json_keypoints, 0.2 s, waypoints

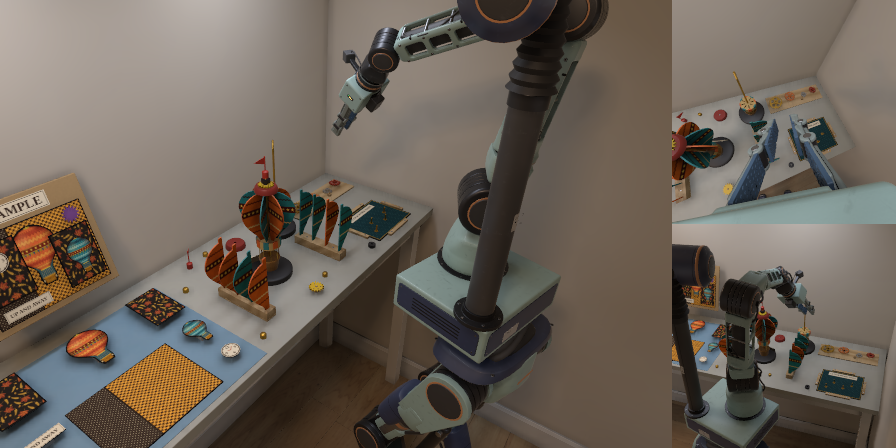R 472 -8 360, 61 -15 -78, 10 -96 26, 24. Base. Camera -421 797 794, 64 -57 -52, -65 -76 3
{"arm": {"points": [398.4, 9.5, 453.3, 469.5, 12.9, 354.2, 474.0, -29.4, 365.8]}, "base": [0.0, 0.0, 0.000]}

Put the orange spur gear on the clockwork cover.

{"arm": {"points": [443.1, 3.2, 420.1, 509.3, -1.5, 317.7, 511.1, -43.7, 330.3]}, "base": [0.1, -0.2, 0.000]}
